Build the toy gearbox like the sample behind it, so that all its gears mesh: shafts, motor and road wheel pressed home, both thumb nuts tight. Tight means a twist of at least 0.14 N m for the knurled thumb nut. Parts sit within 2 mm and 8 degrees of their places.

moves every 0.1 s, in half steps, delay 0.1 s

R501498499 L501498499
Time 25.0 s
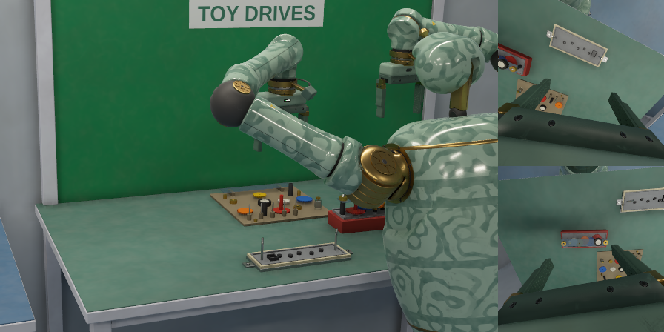C516 R596612760500600500415500447110e665575773 L520625717501600500415501448110e493586652

R501496499 L501496499
R501490499e502490496 L501488499e506484495
R500480497e503478492 L500478497e509470492
R502468496501500501500e503468489 L502470496e510462491
R503460494e505462487 L502462496501500501500e510458491
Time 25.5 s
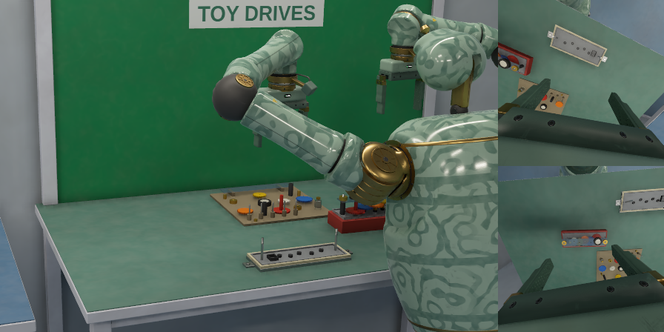C516 R596608759500600500415500447110e665570771 L520620717501600500415501447110e494581651

R503456497e504456483 L503454497e512452492
R501450499e502450482 L501448499e513448493
R501448499e501450480 L501448499e514448495
R501456499e502456485 L501458499e512454495
R500462500e502460487 L501462499e509458495
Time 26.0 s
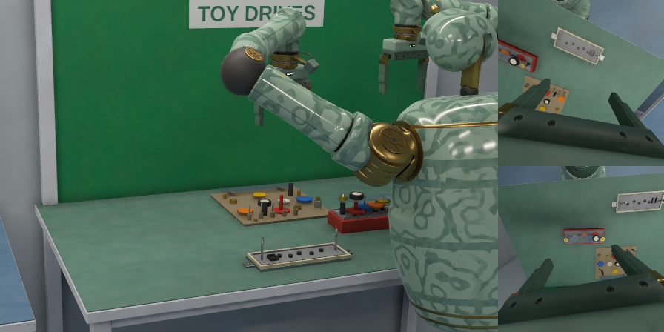C516 R596595759500600500415500447110e666558766 L520608717500600501415501447110e498567649

R500460500e502458487 L500460500e509458495
R501458499e502458487 L500458500e510456496
R501460499e500458489 L500460500e509458495
R500458500e500456489 L500458500e509456495
R500456500e499454487 L501456499e509454495
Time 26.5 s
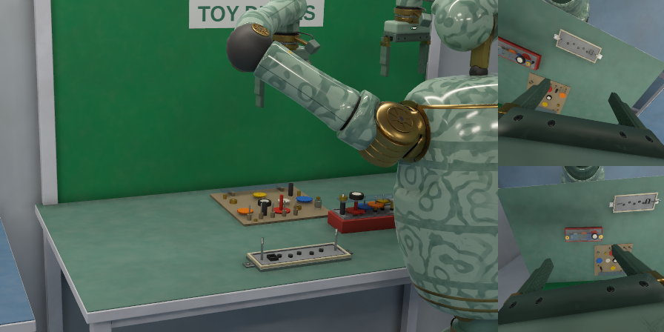C516 R596584759500600500415500447110e667546763 L520597717500600501415501447110e501555648

R501454499e501454486 L501454499e510452496
R501458499e500456489 L501458499e510456496
R500458500e500458489 L500458500e509456498
R500460500e499458490 L500460500e507458496
R500458500e500458489 L500458500e507456496
